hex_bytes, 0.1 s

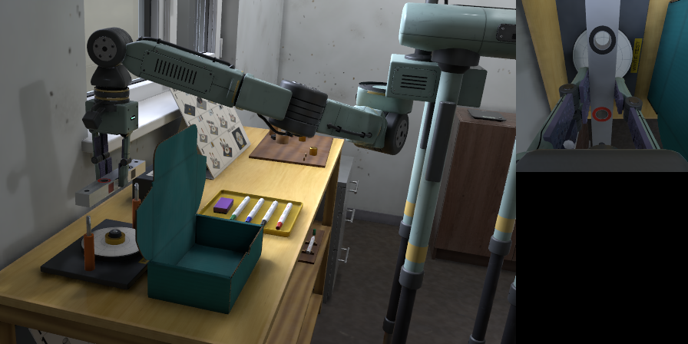R -257 351 965, 0 100 0, 97 -1 -25, 28. Base. Camera 521, 2 32 95, 100 -7 0

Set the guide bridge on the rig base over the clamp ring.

8017FF833800800800DF9800800800
